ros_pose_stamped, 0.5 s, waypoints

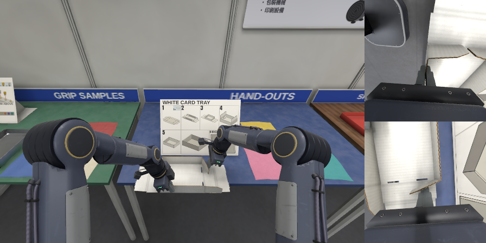R 594 -128 832, 4 26 -96, 100 -1 4, 0. L 469 46 834, 0 -34 -94, 100 -1 0, 2. Base. Camera 61 0 1510, 80 0 -61, 0 -100 0
right_pose: {position: {x: 0.5945, y: -0.1284, z: 0.8317}, orientation: {x: -0.704, y: -0.698, z: -0.108, w: 0.078}}
right_gripper: {position: 0.0000}
left_pose: {position: {x: 0.4694, y: 0.0457, z: 0.8336}, orientation: {x: 0.698, y: 0.694, z: -0.125, w: 0.123}}
left_gripper: {position: 0.0021}
base: {forward: 0.0000, left: 0.0000, turn_left: 0.000}

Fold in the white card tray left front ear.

right_pose: {position: {x: 0.5870, y: -0.1175, z: 0.8320}, orientation: {x: -0.703, y: -0.699, z: -0.098, w: 0.088}}
left_pose: {position: {x: 0.4696, y: 0.0459, z: 0.8336}, orientation: {x: 0.696, y: 0.696, z: -0.125, w: 0.122}}
left_gripper: {position: 0.0000}
base: {forward: -0.0001, left: 0.0000, turn_left: 0.000}
